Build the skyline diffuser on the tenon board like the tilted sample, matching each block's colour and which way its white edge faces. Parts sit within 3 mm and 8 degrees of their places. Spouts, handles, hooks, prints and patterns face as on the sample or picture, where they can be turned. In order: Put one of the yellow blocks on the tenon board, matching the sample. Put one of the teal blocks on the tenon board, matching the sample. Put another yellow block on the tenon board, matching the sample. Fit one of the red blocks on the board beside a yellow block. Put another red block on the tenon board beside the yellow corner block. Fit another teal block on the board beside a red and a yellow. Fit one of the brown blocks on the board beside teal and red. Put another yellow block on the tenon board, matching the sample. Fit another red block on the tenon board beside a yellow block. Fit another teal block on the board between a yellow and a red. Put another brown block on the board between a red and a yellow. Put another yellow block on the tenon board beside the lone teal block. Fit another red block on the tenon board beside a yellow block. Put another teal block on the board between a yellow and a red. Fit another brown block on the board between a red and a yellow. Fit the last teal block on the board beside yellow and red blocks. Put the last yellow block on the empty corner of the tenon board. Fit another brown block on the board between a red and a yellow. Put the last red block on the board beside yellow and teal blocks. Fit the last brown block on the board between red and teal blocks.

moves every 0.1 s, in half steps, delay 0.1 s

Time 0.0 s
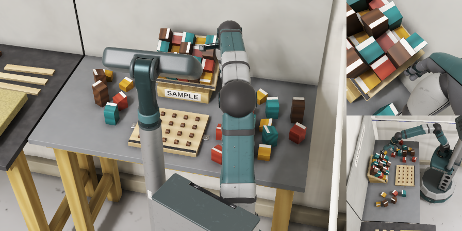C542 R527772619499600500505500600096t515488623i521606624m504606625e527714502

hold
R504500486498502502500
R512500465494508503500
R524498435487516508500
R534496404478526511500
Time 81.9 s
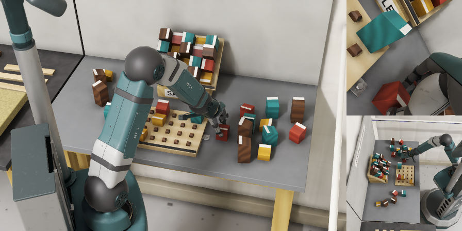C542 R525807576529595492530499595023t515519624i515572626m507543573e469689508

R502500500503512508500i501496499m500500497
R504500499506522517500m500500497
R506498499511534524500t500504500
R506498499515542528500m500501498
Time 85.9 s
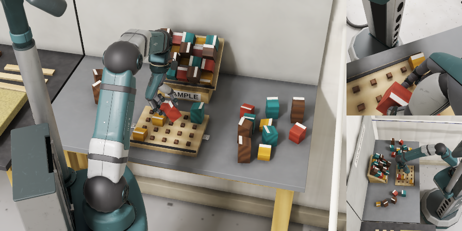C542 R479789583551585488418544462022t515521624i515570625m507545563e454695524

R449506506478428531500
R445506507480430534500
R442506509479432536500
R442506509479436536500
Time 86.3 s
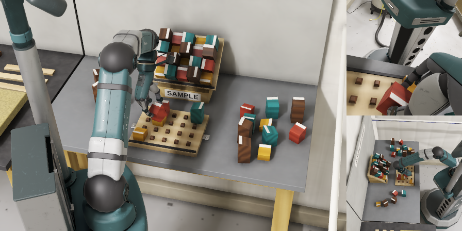C542 R468790585536593497438521424022t515521624i515570625m507545563e450699530

R453504508484452528500
R467504506490468519500
R484502502495484509500
hold
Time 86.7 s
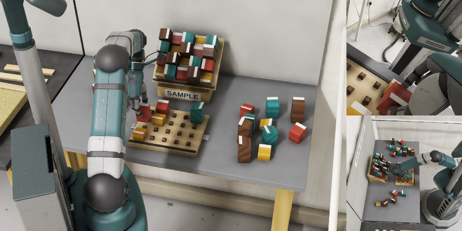C542 R457791586516599495469500405022t515521624i515570625m507545563e446704536

hold
hold
hold
R502506498500498502500
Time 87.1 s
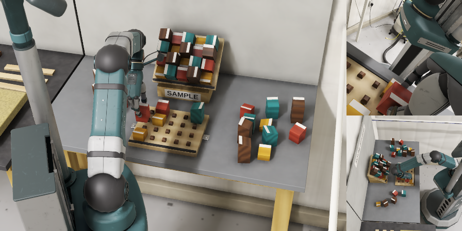C542 R457791586516599495469500405022t515521624i515570625m507545563e446705536

R504514499498496504500
R502520498
R500524500
R498526498
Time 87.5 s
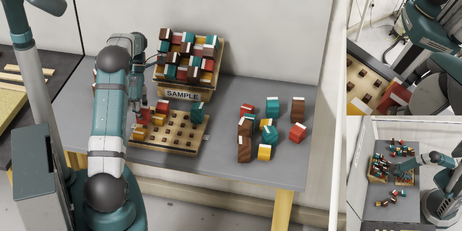C542 R457794586514599494471498404022t515521624i515570625m507545563e446706537

R500526498
R500522498
R500518500
R500510500
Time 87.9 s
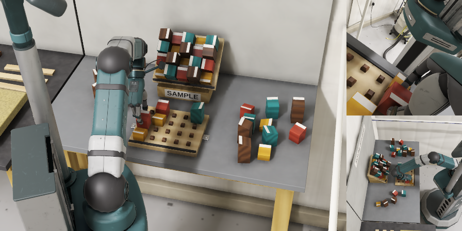C542 R457800586514599494471498404022t515521624i515570625m507545563e446708539

hold
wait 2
R500502498t501526493i503475492
R500506498t503536487i506465486
R500510500t503537487
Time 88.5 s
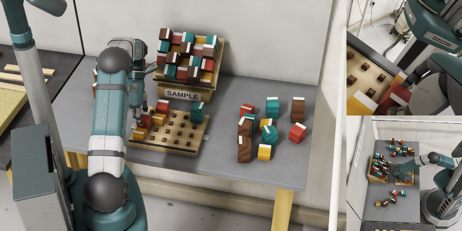C542 R457801586514599494471498404021t515521624i515570625m507545563e446709539

R502516500t504537486i507464485
R502522500
R502524500t503537486
R500520500
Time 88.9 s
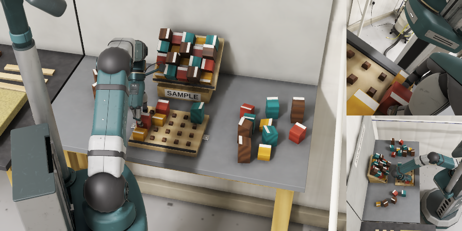C542 R457802586514599494470498404020t515522624i514570625m507545563e447709539

R500516500
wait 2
R500508500t501519495i503480495
R500502500t500499500i500499500
R500500500t500498500i500502500
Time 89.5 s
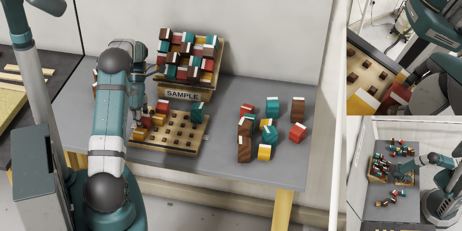C542 R457803586514599494471498404021t515522624i514571625m507545563e447710540

R500496500t500499500i500501500
R500478500t500499500i500502500
R506456499502502498500t500496500i500503500m500500501
R535446492509520489500t500490500i501511500m500499505
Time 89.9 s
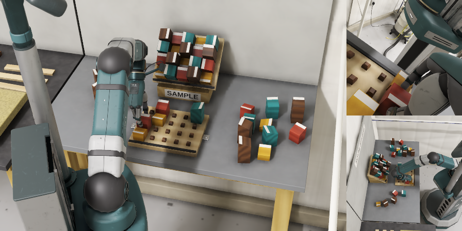C542 R457800586514599494470498404025t515519624i514574625m507545563e447709539

R569448482519540480500t500492500i501508500m500498507
R589464479526554473500t500496500m500498508
R594478477530562471500m500500506
R591488479530566469500
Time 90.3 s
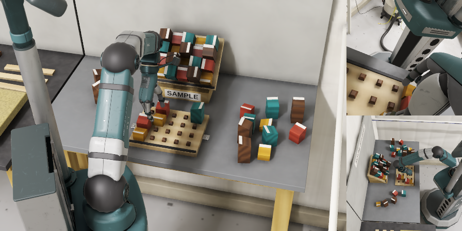C542 R472791583528596502445518419036t515512624i515582625m507543571e452700530

R587492481530566471500m500501502
R583494484530568471500
R580492486532570474500
R582492486533570476500
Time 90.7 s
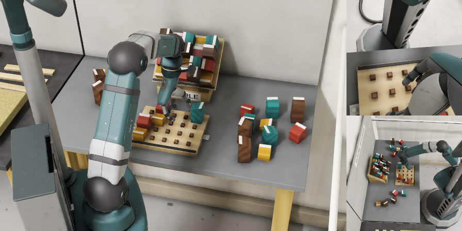C542 R489789580547588503422542453036t515512624i515582625m507544574e458692520

R582492486533570478500
R580492486535572480500
R580494486534572482500
R582492486536570484500
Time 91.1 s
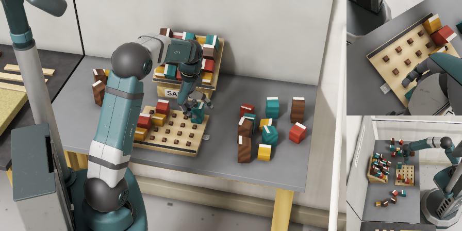C542 R509787576561579494423561515036t515512624i515582625m507544574e461687511

R586492487538570485500
R588490487540570487500
R589490485542568489500
R593490483544566489500
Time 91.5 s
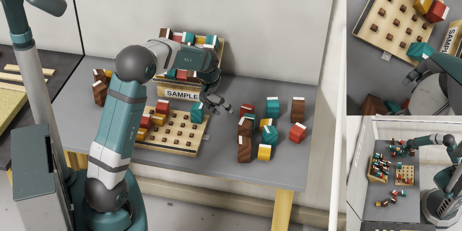C542 R527785573562576483450556566036t515512624i515582625m507544574e464685505

R595490482545566492500
R599490480547564492500
R603496479547560492500
R601516478547556492500
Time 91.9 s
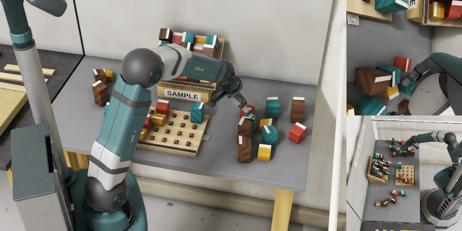C542 R545783570558579479486534593036t515512624i515582625m507544574e468685500

R593536479543548493500
R562546486533534496500
R531544492523520497500
R509528495512508498500
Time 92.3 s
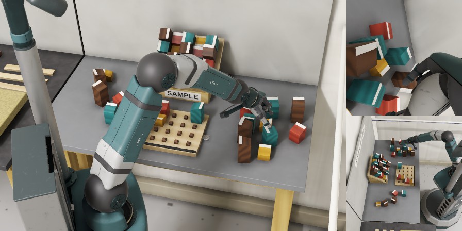C542 R563790566554583485522503597036t515512624i515582625m507544574e477689501

R502512498504502499500
hold
hold
R500514500
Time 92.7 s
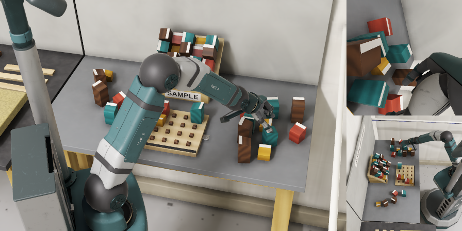C542 R564793566555583486525500597036t515512624i515582625m507544574e479690502

R500526500
R500538500
R500538500
R498532500
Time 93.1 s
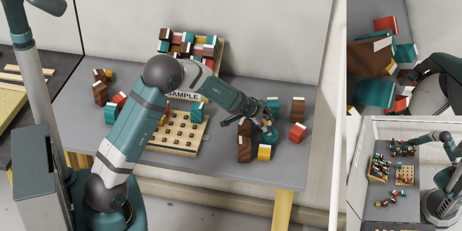C542 R564798566555583486525500597036t515512624i515582625m507544574e480692504

R500520500t500505500i500495500
R500510500
Rt500505500i500495500
R500500500t500504500i500495500
